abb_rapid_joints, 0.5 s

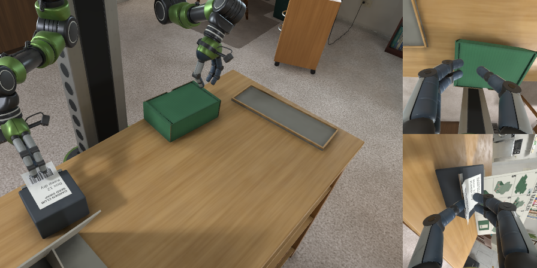R joints 54 -11 112 15 -87 -46, 422 -490 94, 86 -10 -50, 50 -6 87, 12, tips 0 -15 146, 12 14 147, -12 14 147. L joints -12 7 111 41 -104 113, 480 65 147, 4 0 -100, -5 -100 0, 24, tips 0 21 146, 12 -20 146, -12 -20 147. Torso joints 710. Base. Camera 1033 -637 746, -45 58 -68, 73 68 9
T_ROB_R: MoveAbsJ [53.8,-10.8,112.3,14.6,-87.4,-45.9], vmax, fine, tool0;
T_ROB_R: g_MoveTo 12.1;
T_ROB_R: Set_thumb [0.0,-15.1,145.9];
T_ROB_R: Set_index [11.5,13.9,147.1];
T_ROB_R: Set_middle [-11.5,14.3,147.1];
T_ROB_L: MoveAbsJ [-12.0,6.8,111.1,40.6,-104.1,113.4], vmax, fine, tool0;
T_ROB_L: g_MoveTo 23.8;
T_ROB_L: Set_thumb [0.0,21.2,145.5];
T_ROB_L: Set_index [11.5,-19.5,146.4];
T_ROB_L: Set_middle [-11.5,-20.0,146.6];
Set_torso [709.5];
Set_base [0.0,0.0,0.0];

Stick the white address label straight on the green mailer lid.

T_ROB_R: MoveAbsJ [53.6,-10.7,111.5,14.5,-86.7,-46.0], vmax, fine, tool0;
T_ROB_R: g_MoveTo 0.0;
T_ROB_R: Set_thumb [0.0,-8.5,144.8];
T_ROB_R: Set_index [11.5,6.2,146.6];
T_ROB_R: Set_middle [-11.5,6.7,146.7];
T_ROB_L: MoveAbsJ [-12.0,6.9,111.0,40.6,-104.1,113.4], vmax, fine, tool0;
T_ROB_L: g_MoveTo 24.2;
T_ROB_L: Set_thumb [0.0,20.7,145.6];
T_ROB_L: Set_index [11.5,-19.7,146.4];
T_ROB_L: Set_middle [-11.5,-20.4,146.7];
Set_base [0.1,-0.1,0.0];
